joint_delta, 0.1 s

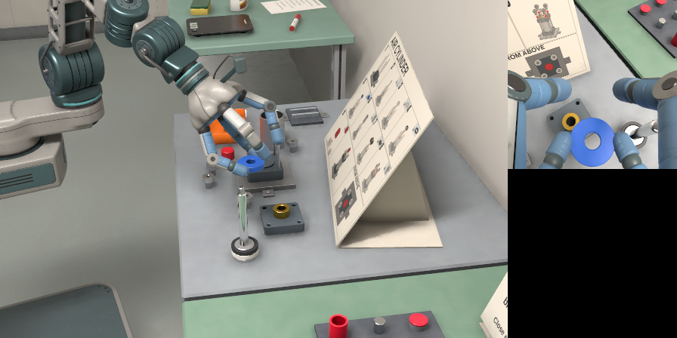R joints 4 70 14 104 -20 18 122, 476 -491 175, 49 -52 -70, -86 -12 -50, 63, tips 0 -40 157, 40 0 158, 0 42 158, -42 0 158. Torso joints 524. Base. Camera 98 -1490 767, 30 81 -51, 93 -37 -4

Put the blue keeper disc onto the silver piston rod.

R552500495461454553496485t500500500i500500500m500493498r507500498 B500500500
